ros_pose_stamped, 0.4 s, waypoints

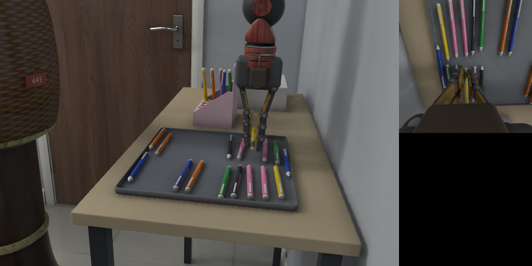R 703 110 53, 0 0 -100, -97 -24 0, 9. Base. Camera 893 -656 347, -36 87 -34, 92 39 2
pose: {position: {x: 0.7031, y: 0.1105, z: 0.0533}, orientation: {x: 0.788, y: -0.616, z: 0.001, w: 0.002}}
gripper: {position: 0.0092}
base: {forward: 0.0000, left: 0.0000, turn_left: 0.000}

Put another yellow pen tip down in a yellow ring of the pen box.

pose: {position: {x: 0.6506, y: 0.1659, z: 0.1191}, orientation: {x: 0.875, y: -0.459, z: 0.114, w: -0.104}}
gripper: {position: 0.0000}
base: {forward: -0.0002, left: 0.0001, turn_left: 0.000}
